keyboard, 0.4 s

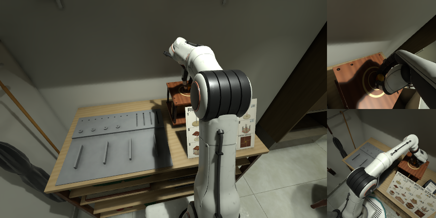R 160 482 749, -1 100 1, 76 0 65, 20, tips 21 44 176, 34 85 178, 9 85 178, -15 61 80, -31 59 72. Base. Camera 1568, 0 67 74, 100 0 0

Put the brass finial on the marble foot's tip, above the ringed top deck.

> e34 x15
